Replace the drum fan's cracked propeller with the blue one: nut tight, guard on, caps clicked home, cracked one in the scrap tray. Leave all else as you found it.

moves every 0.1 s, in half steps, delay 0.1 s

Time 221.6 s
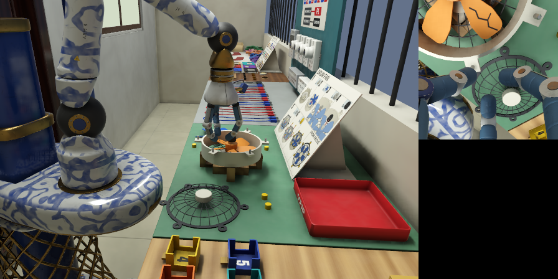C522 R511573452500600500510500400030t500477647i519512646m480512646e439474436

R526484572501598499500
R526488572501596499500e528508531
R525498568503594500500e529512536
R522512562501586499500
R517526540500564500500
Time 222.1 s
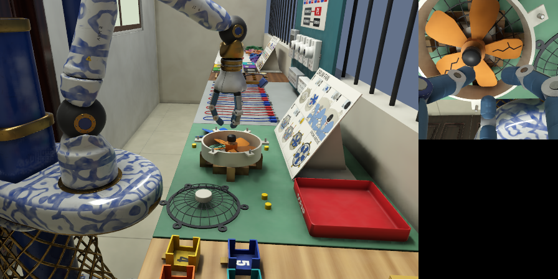C522 R517571470500600500431500428032t500476647i520512647m480512647e447477444

R508534520500540500500
R503524506501518499500
hold
hold
R499500499500500500500
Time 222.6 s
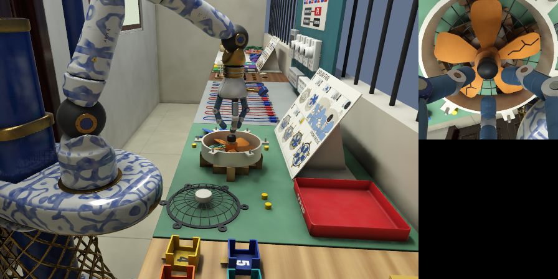C522 R518576473500600500419500441032t500476647i520512647m480512647e449478446

hold
R500502500
R503520500
R504538501
R503542503
R501532501
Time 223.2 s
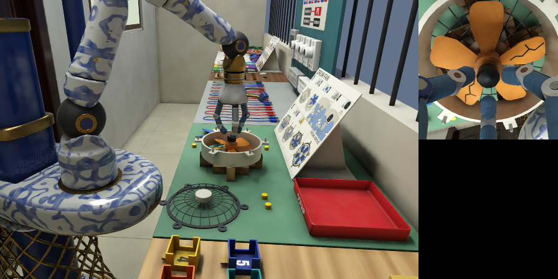C522 R519582473500600500419500441032t500476647i520512647m480512647e452479448

R500516500
hold
hold
Rt500503500i498498500m503498500
R500500500t500505500i496497500m504497500
Rt500505500m505497500
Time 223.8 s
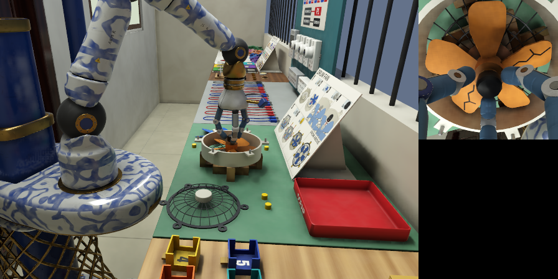C522 R519584473500600500419500441030t500477647i520511647m481511647e453480448

Rt500505500i496498500m505497500
Rt500501499i499499499m502499499
Rt500508496i490494495m510494494
Rt500515492i481489489m519489488
Rt500520490i475486485m524486484
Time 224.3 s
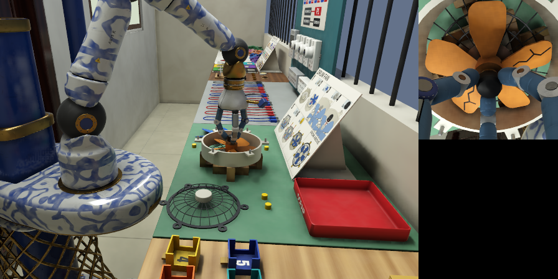C522 R519585473500600500419500441022t500482646i517509646m484509646e453480448

Rt500518491i476487485
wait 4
R499496501
R499494501
hold
hold
R499496501500452500500
R497498500500404500500
R499498499500382500500
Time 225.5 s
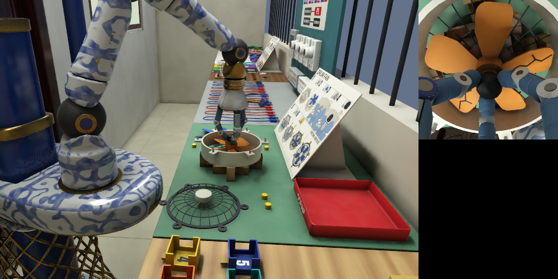C522 R519585473500600500443500418020t500483646i514512646m482505646e454480447

R499498499500380500500t500515493i483484489m523495488
R500496500500376500500t500511495i491483492m521502492
R499496499500376500500t500513494i492477491m525505491
R500496497500376500500t500515492i490475488m528504488
R501496499500376500500t500513494i488478489m524503490
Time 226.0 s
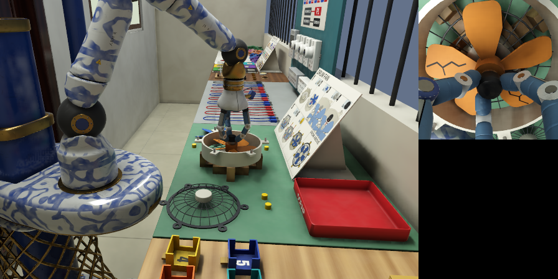C522 R518585473500600500548500412020t500483646i517512646m485506646e455480444

R503496503500376500500t500515492i482480486m523498488
R504496504500376500500t500517491i478481484m524496487
R503496503500376500500m523495487
R501496504500378500500
R501494504500378500500m523496487
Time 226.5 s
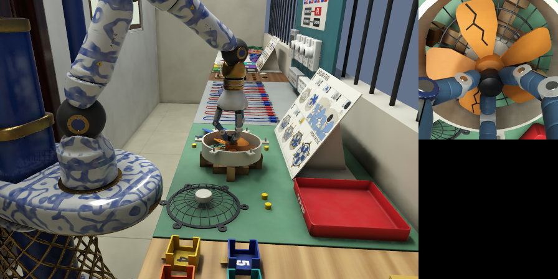C522 R519585473500600500600500506020t500483646i519510646m487507645e457480440

R501494504500378500500
R501494504500378500500
R499494504500376500500
R499494504500378500500
R499496501500378500500
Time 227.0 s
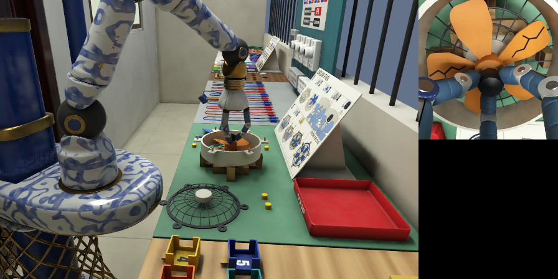C522 R519585473500600500539500592020t500483646i519510647m487508645e459480436

R497496500500376500500
R496494501500376500500
R496494501500378500500
R496494499500378500500i476482484m522496488
R496494499500378500500
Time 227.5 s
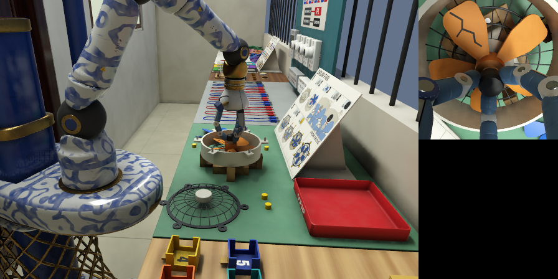C522 R519584474500600500434500575020t500483646i520510647m487508645e462482431

R497496497500376500500t500512494i481486489m517497492
R499496499500378500500t500504498i493495497m506499498
R497494497500388500500t500499500i501500500m499500500
R499494499501426499500t500499500i501500500
R500496497501472499500t500499499i502500499m499502499
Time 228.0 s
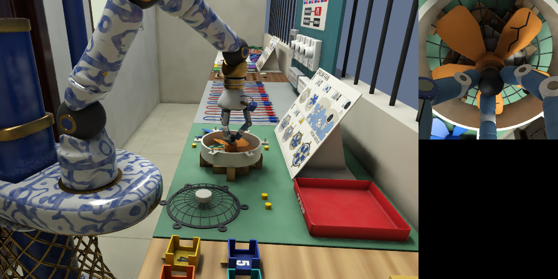C522 R519584474500600500401500486025t500481646i521511647m484508647e465484426

Rt500498500m500501499
Rt500494500i504502500m496504499
Rt500490500i506504500m492506499
Rt500492500i504503500m490507499
Ri501502500m494503501
